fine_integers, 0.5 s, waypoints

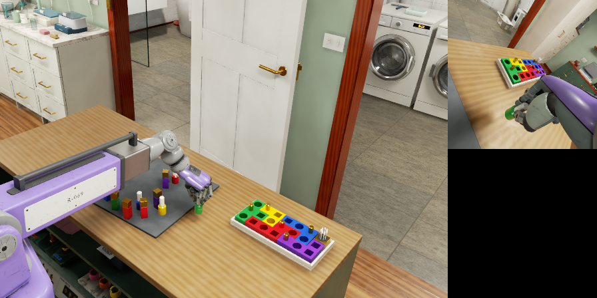R 671 107 115, -1 1 -100, 69 -72 -1, 7, tips 15 36 122, 24 57 122, 6 60 122, -8 28 65, -17 31 57. Base. Camera 9 -794 982, 55 66 -52, 78 -62 5
67072,10739,11459,-29064,-11635,68,744,1517,3604,12165,2354,5686,12169,620,6009,12246,-765,2830,6496,-1689,3098,5684,0,0,0

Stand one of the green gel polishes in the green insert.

77214,4442,12726,-27567,-14953,-27,0,1677,4920,11676,2218,5075,11977,591,5380,11969,-819,2876,6292,-1633,3072,5768,2,-12,0
